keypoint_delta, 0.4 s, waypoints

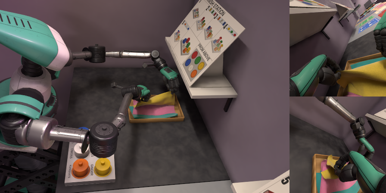R 50 841 986, 11 97 22, 43 -24 87, 0, tips 16 47 121, 22 57 125, 4 58 124, -13 54 122, -27 56 109. L 228 810 1042, 28 91 -31, -58 41 70, 0, tips 14 -45 122, 21 -56 126, 4 -56 124, -13 -52 121, -27 -54 109. Base. Camera 1694, 6 64 77, 100 -10 0

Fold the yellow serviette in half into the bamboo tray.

R500501498t501511495i499490496m499498499r500501500l500500500 L499503508499501502499501502t503486494i500513495m501503498r500499500l500500500 B500500500
